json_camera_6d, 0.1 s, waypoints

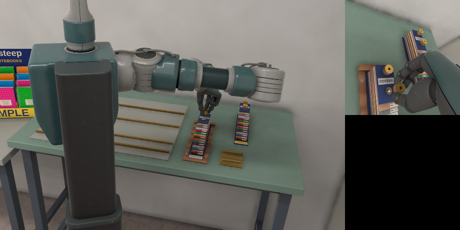R 129 -19 1432, -4 88 47, 73 -30 61, 12, tips 15 32 125, 24 59 126, 6 59 125, -10 43 56, -22 42 51. Base. Camera 768, 4 -88 -48
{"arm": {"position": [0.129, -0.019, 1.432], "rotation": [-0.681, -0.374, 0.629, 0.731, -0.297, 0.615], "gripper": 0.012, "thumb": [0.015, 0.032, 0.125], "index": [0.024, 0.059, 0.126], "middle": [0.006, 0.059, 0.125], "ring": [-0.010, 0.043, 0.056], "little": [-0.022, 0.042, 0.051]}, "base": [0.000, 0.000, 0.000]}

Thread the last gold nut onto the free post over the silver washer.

{"arm": {"position": [0.129, -0.020, 1.432], "rotation": [-0.681, -0.374, 0.629, 0.731, -0.297, 0.615], "gripper": 0.000, "thumb": [0.017, 0.045, 0.120], "index": [0.023, 0.052, 0.124], "middle": [0.006, 0.054, 0.122], "ring": [-0.011, 0.043, 0.056], "little": [-0.021, 0.041, 0.051]}, "base": [0.000, -0.001, 0.000]}
